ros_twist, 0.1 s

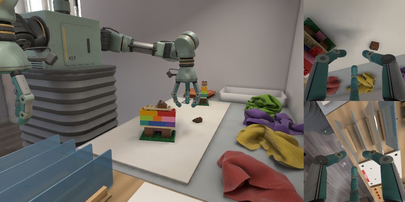R 322 -400 190, 0 0 -100, 58 -82 0, 47, tips 0 -32 147, 28 16 147, -27 16 146. L 527 153 116, 4 1 -100, -22 97 0, 47, tips 0 31 146, 28 -15 147, -27 -15 146. Base. Camera 758 -608 317, -45 86 -24, 89 46 0

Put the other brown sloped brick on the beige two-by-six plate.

right_twist: {linear: {x: 0.000, y: 0.000, z: 0.000}, angular: {x: 0.00, y: 0.00, z: 0.00}}
right_gripper: {position: 0.047}
right_thumb: {thumb_x: 0.000, thumb_y: 0.000, thumb_z: 0.000}
right_index: {index_x: 0.000, index_y: 0.000, index_z: 0.000}
right_middle: {middle_x: 0.000, middle_y: 0.000, middle_z: 0.000}
left_twist: {linear: {x: 0.038, y: 0.123, z: -0.086}, angular: {x: -0.06, y: 0.03, z: 1.22}}
left_gripper: {position: 0.047}
left_thumb: {thumb_x: 0.000, thumb_y: 0.000, thumb_z: 0.000}
left_index: {index_x: 0.000, index_y: 0.000, index_z: 0.000}
left_middle: {middle_x: 0.000, middle_y: 0.000, middle_z: 0.000}
cmd_vel: {linear: {x: 0.000, y: 0.000}, angular: {z: 0.00}}
